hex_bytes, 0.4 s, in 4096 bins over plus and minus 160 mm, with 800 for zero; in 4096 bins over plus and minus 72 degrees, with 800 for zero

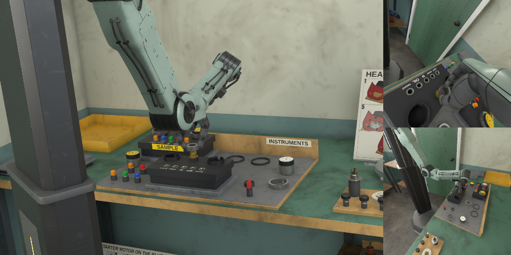R -55 613 1856, 0 100 0, -99 0 14, 15, tips 20 33 148, 20 81 149, 8 54 76, -13 51 67. Base. Camera 747, -3 29 96, 100 9 0

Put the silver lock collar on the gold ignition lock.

80E806863800800800FFF800800800800800800800800800800800800800800800
